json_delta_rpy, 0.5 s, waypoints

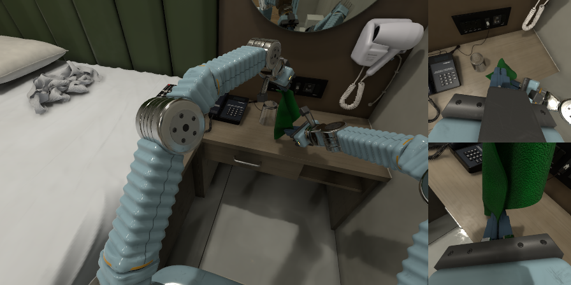R 733 -71 77, 67 49 -56, 73 -56 40, 7. L 744 -12 257, 65 -37 -67, -50 -87 -1, 2. Camera 53 25 592, 70 22 -68, 31 -95 0

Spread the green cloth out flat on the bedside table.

{"right": {"position": {"x": 45.4, "y": -115.0, "z": 50.2}, "rotation": {"roll": -23.3, "pitch": -13.4, "yaw": -2.9}, "grip": 0.00}, "left": {"position": {"x": 29.2, "y": -30.5, "z": -20.3}, "rotation": {"roll": -4.9, "pitch": -8.7, "yaw": 3.8}, "grip": 0.00}}
